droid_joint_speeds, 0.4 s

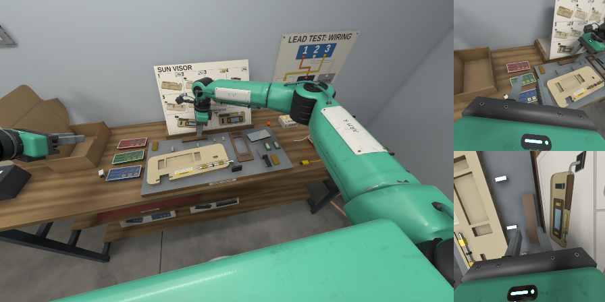R joints 90 14 -97 67 -78 73 -40, 703 2 77, -2 23 -97, 100 1 -2, 34. L joints 105 88 -99 127 77 -43 -160, 558 365 239, 73 -34 -59, -42 -91 -1, 30. Torso joints 620. Base. Head -12 48. Camera 133 -13 559, 65 -14 -74, -20 -98 0

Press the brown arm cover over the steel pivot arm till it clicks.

[-0.02, -0.03, -0.02, -0.04, -0.02, 0.00, 0.01, 0.69, 0.00, 0.00, 0.00, 0.00, 0.00, 0.00, 0.00, 0.73, 0.000, 0.000, 0.000, 0.000, 0.00, 0.00]
